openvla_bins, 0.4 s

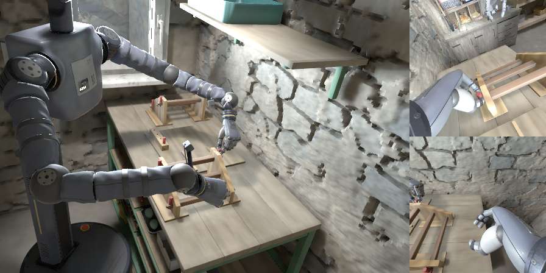R 16 180 1020, -15 43 89, 99 5 14, 36, tips 15 21 124, 24 73 125, 7 72 125, -10 40 66, -21 39 60. L 67 60 1381, -40 86 33, -45 -49 74, 2, tips 15 -35 125, 16 -59 126, 7 -44 67, -10 -41 59, -21 -41 54. Base. Camera 907, 12 -85 -51

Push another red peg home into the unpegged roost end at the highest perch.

128 128 128 128 128 128 98 128 128 128 128 128 128 128 128 128 128 128 128 128 128 128 128 128 128 128 128 128 0 128 132 129 127 125 129 128 128 128 128 128 128 128 128 128 128 128 128
